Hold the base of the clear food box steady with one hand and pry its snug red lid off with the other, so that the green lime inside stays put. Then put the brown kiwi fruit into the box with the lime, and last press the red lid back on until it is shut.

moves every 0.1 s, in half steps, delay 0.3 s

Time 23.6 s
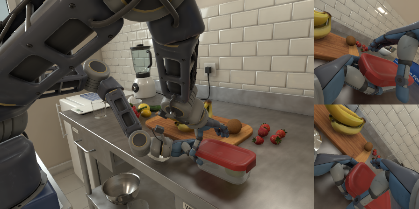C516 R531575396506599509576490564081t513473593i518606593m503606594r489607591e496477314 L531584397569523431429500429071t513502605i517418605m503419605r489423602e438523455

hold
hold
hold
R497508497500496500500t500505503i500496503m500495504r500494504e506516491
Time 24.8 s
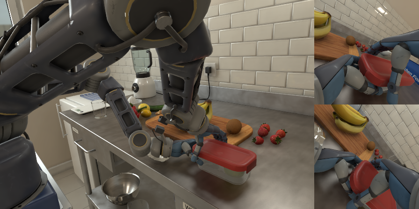C516 R530579396506599509575490566081t513478596i518603596m503599600r489600596e498484310 L531584397569523431429500429071t513503605i518418605m503419605r489424602e438523455

R496496499t505553503i499467506m500482502r500492503
Rt505551501i500463507m500477503r500492503
R498498499t504550498i500463506m500476502r501491503 Lm500513499r501505500
hold
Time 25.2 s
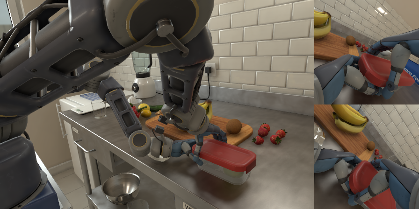C516 R530578396505600509575491566081t514490602i517598598m503597601r489598597e498485309 L531584397569523431429500429071t512503604i518419605m503419606r489424602e438523455

R496500499t502549498m501477502
hold
hold
R497496497
R497494497 L500500500
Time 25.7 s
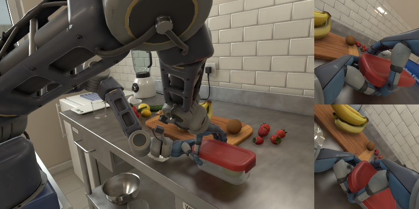C516 R531578396505599509574490566081t515491602i518597599m504595602r490596598e498485309 L531584397568523431429500430071t512503604i518419605m504419605r490424602e438523455

R497490497502500501500t501550497
R497488497
R499486498 L499502502
R499482498500502500500t499550497r500492503 L499504502
R499480498 Lt502456495i498525500r500503501
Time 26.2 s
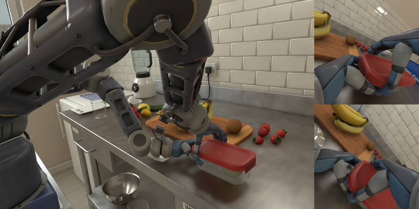C516 R531578396504599510574490566081t515491603i518597599m504595602r490596598e498484309 L531584397569523431429501430071t512503604i519419605m504419605r490424602e438523455

R499484498
R499484498 Lr500504500
R498482499500500500500 Lr501506500
R498480499e492486498
